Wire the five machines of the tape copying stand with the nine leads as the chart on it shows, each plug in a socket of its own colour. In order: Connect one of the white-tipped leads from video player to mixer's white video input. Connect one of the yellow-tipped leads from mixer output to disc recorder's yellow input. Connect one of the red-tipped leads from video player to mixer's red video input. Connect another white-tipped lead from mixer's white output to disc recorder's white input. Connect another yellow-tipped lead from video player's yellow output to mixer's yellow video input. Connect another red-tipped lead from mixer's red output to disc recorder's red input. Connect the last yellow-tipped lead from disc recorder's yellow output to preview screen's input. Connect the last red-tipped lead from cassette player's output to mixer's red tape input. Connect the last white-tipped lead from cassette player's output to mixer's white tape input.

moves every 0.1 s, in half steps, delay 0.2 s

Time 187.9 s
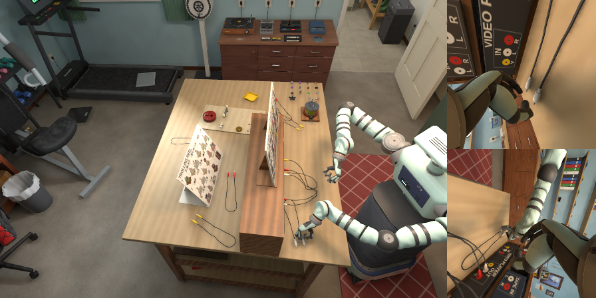C549 R619797448431571487518500402009t515524590i514555592m506536562e669766545 L585842385503582442600500505010t515476590i515445591m505463562e664798362

L504522496
L503528494e500502503
L504530496e500502503
L503526497e503504506
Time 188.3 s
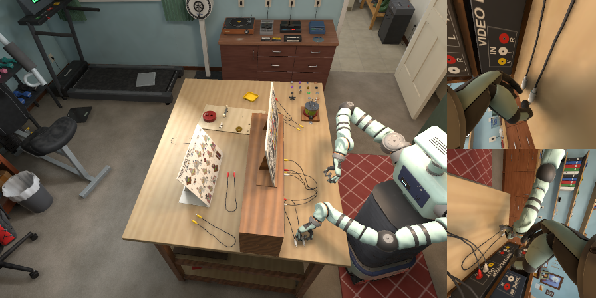C549 R619798448431571487518500402009t515524590i514555592m506536562e669766545 L585846384503582442600500505010t515476590i515445591m505463562e664799362

L503518497
L504510499
L504506499
hold
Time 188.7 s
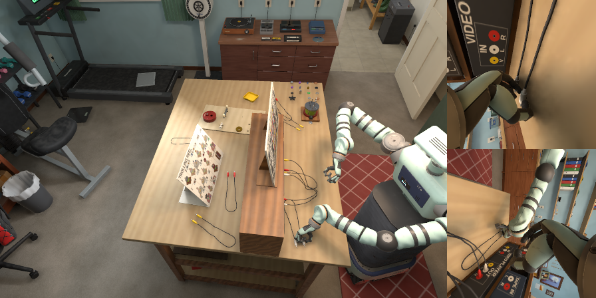C549 R619797448431571487518500402009t515524590i514555592m506536562e669766545 L585851384503582442600500505010t515476590i515445591m505463562e664800363

hold
Lt500495500i500505500
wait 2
Li500505500
hold
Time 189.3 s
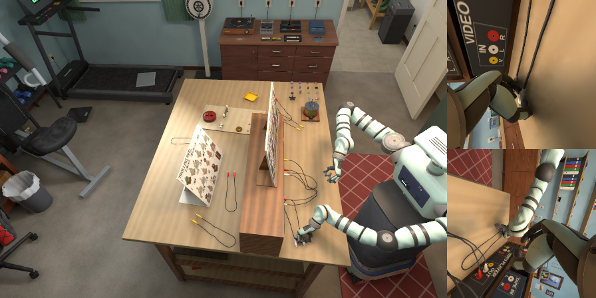C549 R619798448431571487518500402009t515524590i514555592m506536562e669766545 L586851384503582442600500505005t514473590i515448591m505463562e664800363

Lt500502500i500501500
Lt501498498i501504498m500500499
Lt501493496i501507496m500500497
Lt501492496i502508496
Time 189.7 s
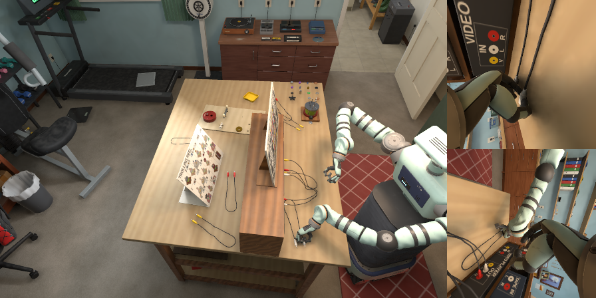C549 R619798448431571487518500402009t515524590i514555592m506536562e669766545 L586851384503582442600500505004t514473590i515450592m505463562e664800363

Lt501491496i502509496m500500497
Lm500500497
hold
Lt501491496m500500497
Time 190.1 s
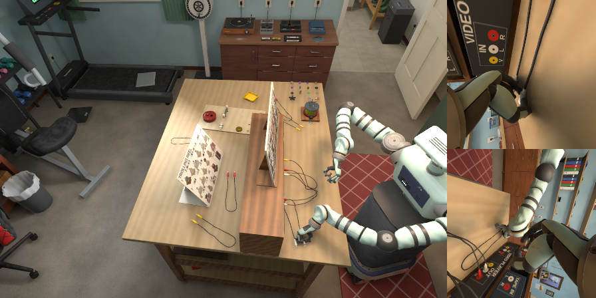C549 R619797448431571487518500402009t515524590i514555592m506536562e669766545 L586851384503582442600500505002t515472589i516451591m505463558e664800363

L503500500
L503496500
L501486499501502501500t501492497i500508496m500500498
L503470497501504501500t501495499i500505498
L504456499500508500500t501496499i500504498m500499498
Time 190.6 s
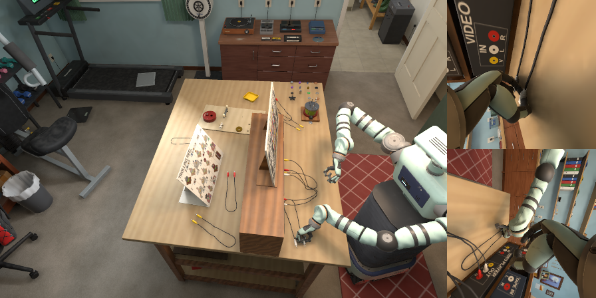C549 R619798448431571487518500402009t515524590i514555592m506536562e669766545 L586851384503582442600500505002t515472590i517451591m505463555e664800363

L503442500499512499500
L503434506497518500500
L504432513496524501500t500496498
L505436520493528501500
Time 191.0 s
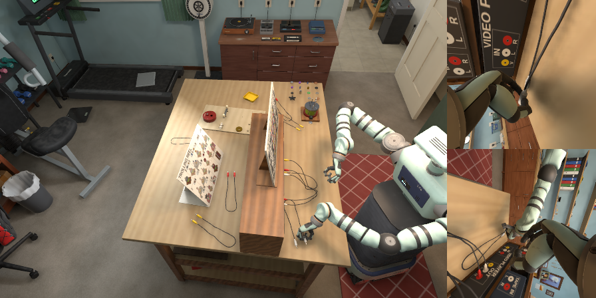C549 R619797448431571487518500402009t515524590i514555592m506536562e669766545 L585841384499582442600500499002t515472590i515451592m505462553e664797358

L507444530490530501500t500495497i501506497
L507448535487532501500t500496498i501505498e496464496
L507446535489532503500i501504498
L508448537490532504500
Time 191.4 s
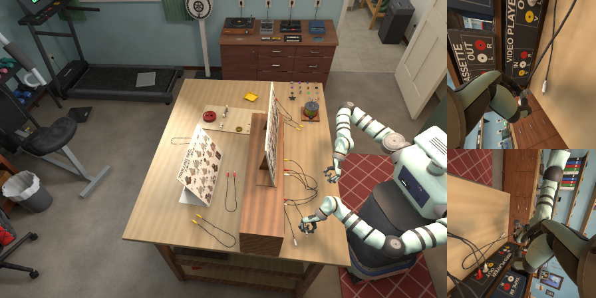C549 R619797448431571487518500402009t515524590i514555592m506536562e669766545 L586827389486578440598500478002t515472590i515451592m505462553e663791354

L508450537490532504500
L507448535489534506500
L507448535489534506500
L507448535490532507500
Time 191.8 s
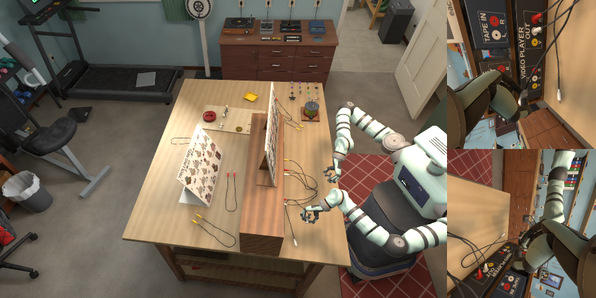C549 R619797448431571487518500402009t515524590i514555592m506536562e669766545 L586814397468572439589500454003t515472590i516451592m505462553e663784352

L508448534491532508500
L508444534489530511500
L508442534487526513500
L508438534486522517500e498462510
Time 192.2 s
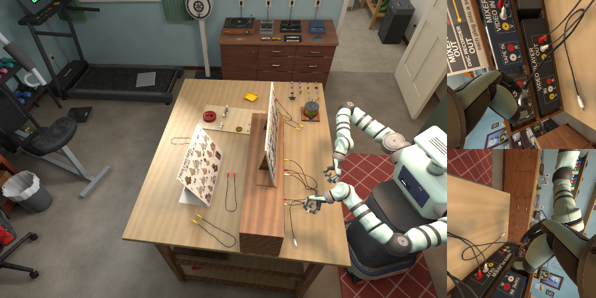C549 R619798448431571487518500402009t515524590i514555592m506536562e669766545 L587802406449565443574500433003t515472590i516451592m505462553e663778351

L508434534483518522500e500460511
L508428531481514524500
L508428531483512525500
L508428531481512527500
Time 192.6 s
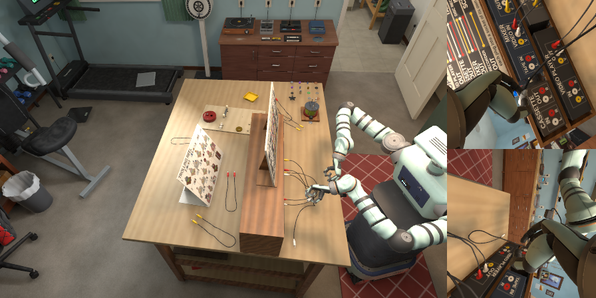C549 R619797448431571487518500402009t515524590i514555592m506536562e669766545 L587788414432550447561500421003t515472590i516451592m505462553e663771353

L508426531481512530500
L508426531483512528500
L508426531483512528500t501495498i501506497
L507426530484512530500t501493497e506464514
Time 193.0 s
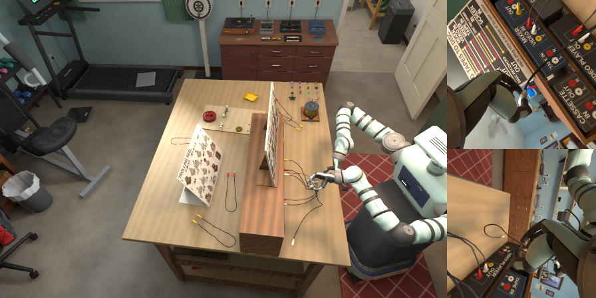C549 R619798448431571487518500402009t515524590i514555592m506536562e669766545 L588770422419527448554500416003t515472590i516451592m505462553e663764357

L507428530484512530500i501507496e507464513
L508424528486512528500t500491496i501508495e508462514
L508422526488510525500t501491496i502509495
L507422521491508523500
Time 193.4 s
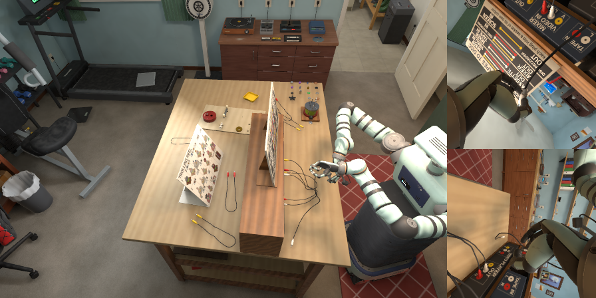C549 R619798448431571487518500402009t515524590i514555592m506536562e669766545 L589753429411503454546499411002t515472590i516451592m505462553e664757360

L507422518491506520500
L506422514493504515500
L506426511494504514500
L506434509497502511500e514466517
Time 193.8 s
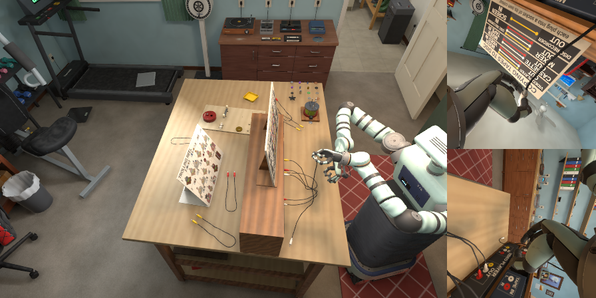C549 R619798448431571487518500402009t515524590i514555592m506536562e669766545 L589734435410484460541499409002t515471590i517452592m505462553e665749364

L506442503499502507500e514464517
L506448500t501494497i499506496
L504452499t501497499i499504498
L504452499
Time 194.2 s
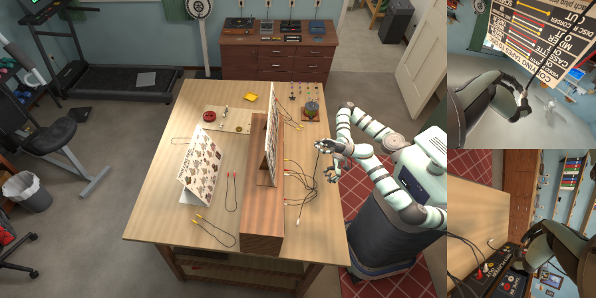C549 R619798448431571487518500402009t515524590i514555592m506536562e669766545 L590719437411475462539500408002t515471590i518452592m505462553e668742367

L503450497i500504498
L503452494
L503454492
L502460484
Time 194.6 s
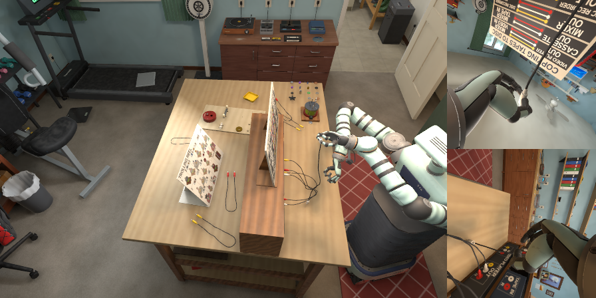C549 R619798448431571487518500402009t515524590i514555592m506536562e669766545 L590707437411475462539500408003t516472590i516452592m505462553e671737370

L497472475
L493486465
L492498457
L491502453
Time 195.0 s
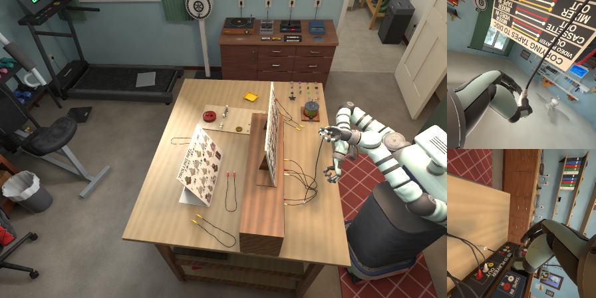C549 R619797448431571487518500402009t515524590i514555592m506536562e669766544 L589698434411475463539500408003t516472590i515452592m505462553e673733371

L491502453
L491502456e504498476
L491504456
L492504455
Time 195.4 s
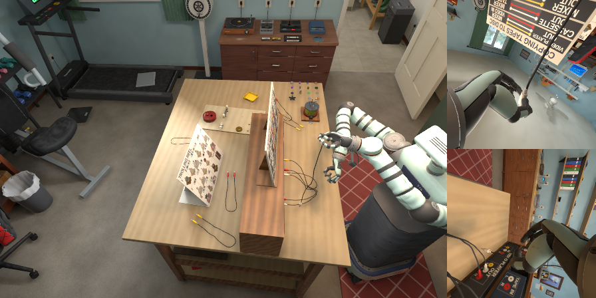C549 R619798448431571487518500402009t515524590i514555592m506536562e669766545 L586698425411475463539500408003t516472590i515452592m505462553e673734364

L491502453
L489502455
L491502456
L492506457
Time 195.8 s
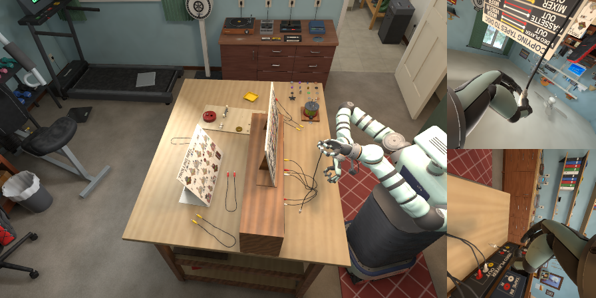C549 R619797448431571487518500402009t515524590i514555592m506536562e669766545 L583698415411475463539500408003t516472590i515452592m505462553e674735357

L493510462
L496516470
L499520479
L500522489
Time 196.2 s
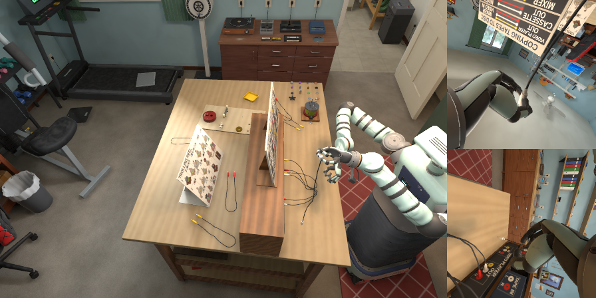C549 R619797448431571487518500402009t515524590i514555592m506536562e669766545 L580699407411475463539500408003t516472590i515452592m505462553e674736351

L503520494
L503518497
L504514499t499496498
L506516497
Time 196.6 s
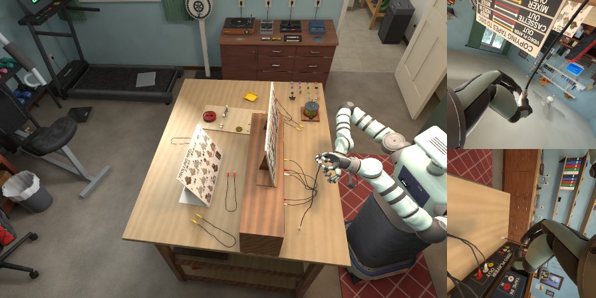C549 R619798448431571487518500402009t515524590i514555592m506536562e669766545 L579704404411475463539500408003t516472590i515452592m505462553e674739348

L507520496
L510530493
L517542486501500496500
L527552476503500492500e509514463
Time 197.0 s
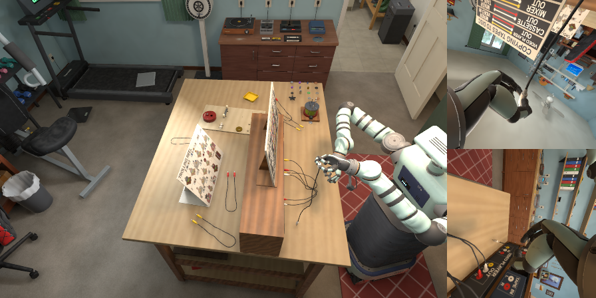C549 R619797448431571487518500402009t515524590i514555592m506536562e669766545 L579707404411475463539500408003t515472590i515452592m505462553e673741346

L537560469504500490500t500495498i501505497e517512452
L541568465507500487500t500494498i501506497
L541572462507500482500t500493497i501507496
L533558471506498483500t501492496
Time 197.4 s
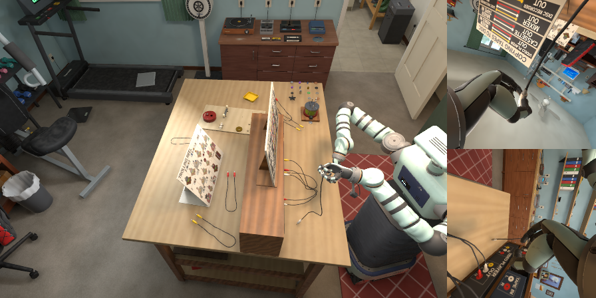C549 R619798448431571487518500402009t515524590i514555592m506536562e669766545 L584718399410480462539500408003t515472590i515452591m505462553e675745338

L517528486t501491496i502509495
L504508496
Lt501492496i502508495
Lt500495498i500505497
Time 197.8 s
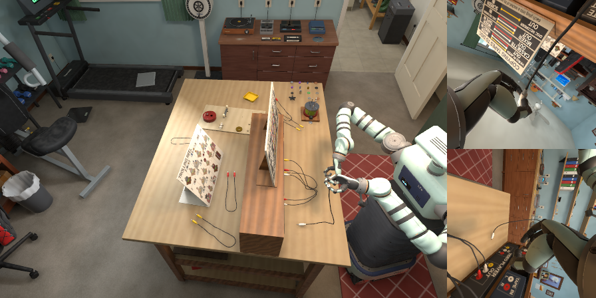C549 R619797448431571487518500402009t515524590i514555592m506536562e669766545 L591730394408490461539500408002t515472590i515452591m505462553e679749329

L504500499t500496499i500504498
hold
Lt500496498
hold
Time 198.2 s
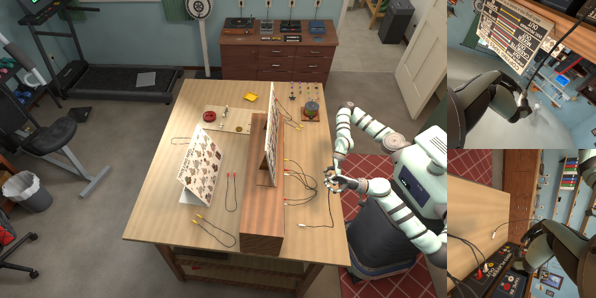C549 R619798448431571487518500402009t515524590i514555592m506536562e669766545 L591730394408491461539499408003t515472590i515452591m505462553e679749329

L504504499501500499500
L517530486504500490500
L531562469510502479500
L539578457512500472500t501495498i501505497
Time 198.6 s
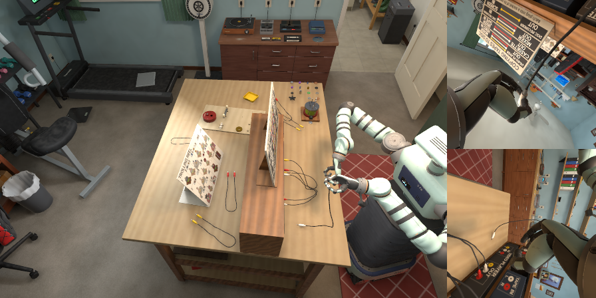C549 R619797448431571487518500402009t515524590i514555592m506536562e669766545 L591730394408491461539500408003t515472590i516452592m505462553e679749329

L540582455513500470500t501494498i501506497
L540586458514500469500t501493497i501507496
L537586458513500468500t501492496
L537584458513500468500t501491496i502508495e541504465
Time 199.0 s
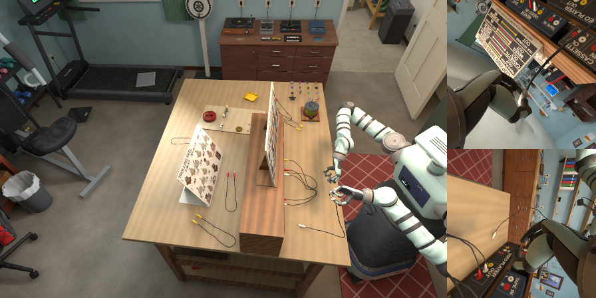C549 R619797448431571487518500402009t515524590i514555592m506536562e669766545 L598746386408511462538500408003t515472590i516452591m505462553e685752320

L539584459513500468500i502509495
L540584458513500468500t501490496i502510495
L540584458513500468500
L539584459513500468500
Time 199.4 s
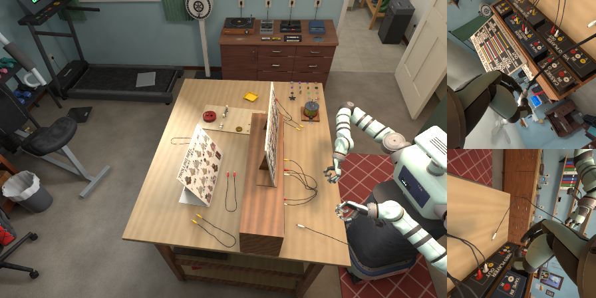C549 R619798448431571487518500402009t515524590i514555592m506536562e669766545 L606766377414536464538500408002t515472590i516452591m505462553e694755311

L537584461512500469500
L534578464512500472500
L530568468512500475500
L524550476507500482500
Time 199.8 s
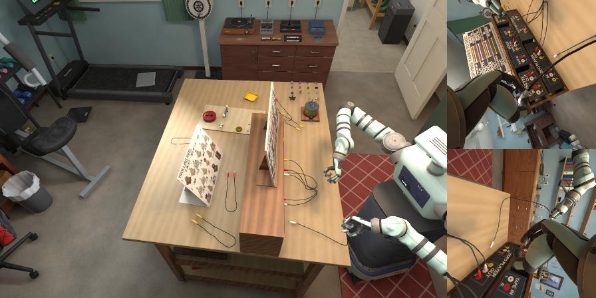C549 R619797448431571487518500402009t515524590i514555592m506536562e669766545 L615785368425559469538500408001t514471590i518452592m505462553e703759304

L516532485504500487500t502491496i499509494
L510518493501500493500t502494497i498506496
L504506499500500497500t502496498i499505497
Li500505497
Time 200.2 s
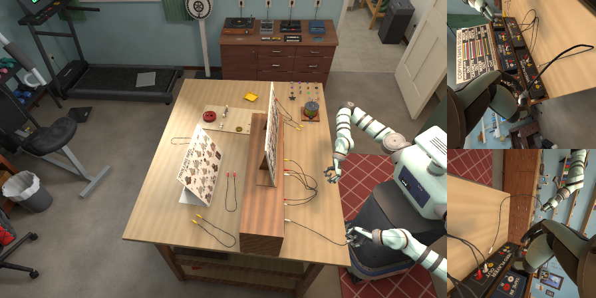C549 R619797448431571487518500402009t515524590i514555592m506536562e669766545 L620797362435571473538500407002t514471590i518452592m505462553e709760301

hold
hold
L503502500
hold
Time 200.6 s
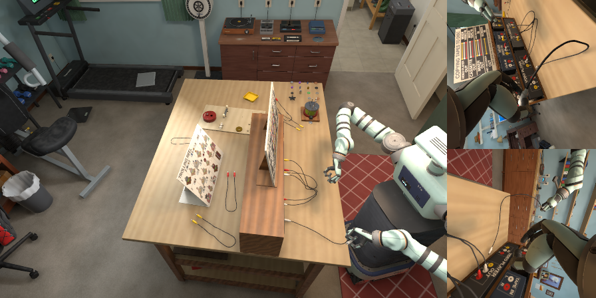C549 R619797448431571487518500402009t515524590i514555592m506536562e669766545 L620797362436572474538500407002t516472591i515452592m505462553e709760301

R501502501 L501504501
L501504501
hold
hold
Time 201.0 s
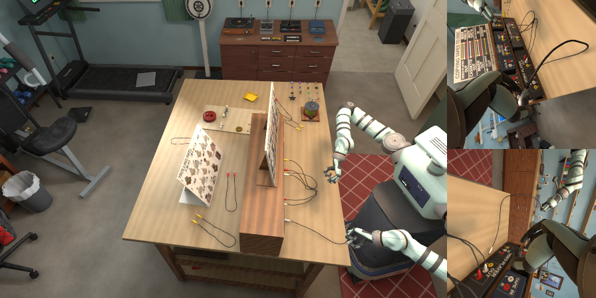C549 R619797448431571487518500402009t515524590i514555592m506536562e669766545 L620797362436572474538500407002t516472590i515452592m505462553e709761301

hold
hold
hold
hold
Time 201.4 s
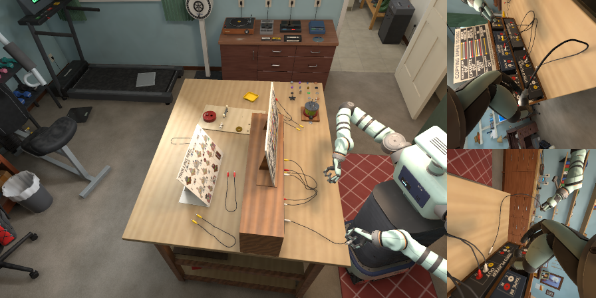C549 R619798448431571487518500402009t515524590i514555592m506536562e669766545 L620798362436572474538500407002t516472590i515452592m505462553e709761301

hold
hold
hold
R494506494500502500500 L508502503500502500500
